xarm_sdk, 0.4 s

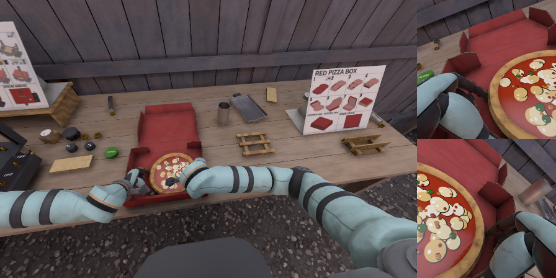R 403 -15 15, 3 8 -100, 96 -28 1, 50, tips 17 -6 103, 17 77 107, 5 36 62. L 398 161 14, 13 -41 -90, -95 -30 0, 56, tips 13 11 103, 16 -79 107, 5 -37 63. Base. Head -8 44. Camera 134 -10 550, 62 -10 -78, -14 -99 2
right.set_servo_cartesian([403.2, -14.5, 14.6, 179.7, -4.9, 73.6])
right.set_gripper_position(531)
right.move_thumb(16.6, -6.2, 103.3)
right.move_index(17.0, 77.2, 106.8)
right.move_middle(5.0, 36.4, 62.5)
left.set_servo_cartesian([397.7, 160.9, 13.6, -179.9, -25.2, -72.7])
left.set_gripper_position(588)
left.move_thumb(12.9, 10.5, 103.2)
left.move_index(15.8, -79.0, 106.6)
left.move_middle(5.3, -36.7, 62.9)
base.move(0.0, 0.0, 0.0)
head.move(-7.9, 44.0)

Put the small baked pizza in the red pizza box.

right.set_servo_cartesian([403.2, -14.6, 14.0, 179.8, -4.9, 73.5])
right.set_gripper_position(535)
right.move_thumb(17.7, -5.5, 103.1)
right.move_index(12.9, 80.3, 105.4)
right.move_middle(5.5, 37.0, 62.5)
left.set_servo_cartesian([397.7, 159.2, 14.2, -179.9, -25.2, -72.7])
left.set_gripper_position(629)
left.move_thumb(13.6, 9.7, 103.6)
left.move_index(13.2, -87.8, 104.5)
left.move_middle(5.3, -36.7, 63.0)
